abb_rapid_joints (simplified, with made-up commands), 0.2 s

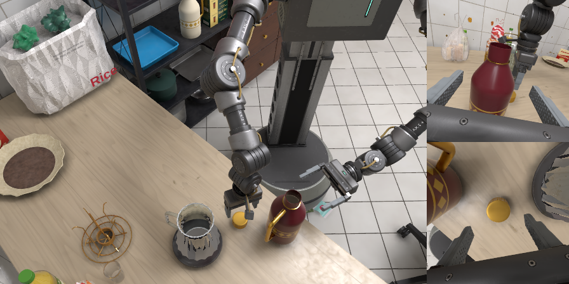R joints 80 24 -121 56 -56 11 -73, 615 -331 104, 0 0 -100, 35 -94 0, 84. L joints 59 11 -110 67 26 7 -111, 609 -113 205, 41 -90 -12, -91 -41 -3, 110. Torso joints 829. Camera 1117 -414 1151, -60 -1 -80, 1 100 -1
T_ROB_R: MoveAbsJ [80.5,24.3,-120.5,55.5,-56.0,11.1,-73.5], v10, fine, tool0;
T_ROB_R: g_MoveTo 84.3;
T_ROB_L: MoveAbsJ [58.9,11.0,-110.1,66.9,26.3,7.2,-111.3], v10, fine, tool0;
T_ROB_L: g_MoveTo 110.0;
Set_torso [829.3];

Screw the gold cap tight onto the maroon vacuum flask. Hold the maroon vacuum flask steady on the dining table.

T_ROB_R: MoveAbsJ [79.8,24.0,-120.7,54.6,-55.4,11.1,-73.8], v40, fine, tool0;
T_ROB_L: MoveAbsJ [56.7,9.8,-109.0,63.4,27.7,9.6,-110.2], v80, fine, tool0;
